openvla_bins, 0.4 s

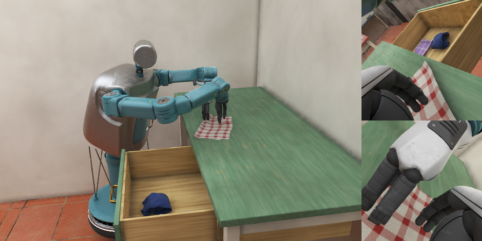R 200 -12 1613, 4 93 37, 29 -37 88, 46, tips 15 16 124, 21 77 126, 4 78 125. L 131 -26 1656, 5 93 38, 16 -38 91, 46, tips 15 -16 124, 21 -77 126, 4 -77 125. Base. Camera 1451, -4 -93 -37

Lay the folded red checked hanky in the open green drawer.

132 150 146 128 117 125 122 128 128 128 128 128 128 128 128 128 127 156 130 127 138 132 121 128 128 128 128 128 128 128 128 128 128 128 128
